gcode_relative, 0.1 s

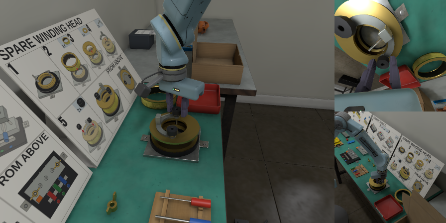R 436 -358 855, 0 1 -100, 91 -41 -1, 31. Camera 370 122 1171, 13 -82 -56, -99 -16 -1

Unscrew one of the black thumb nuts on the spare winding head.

G91 G1 X-2.1 Y-2.2 Z0.0 A-0.1 B0.3 C-12.1 S31.1
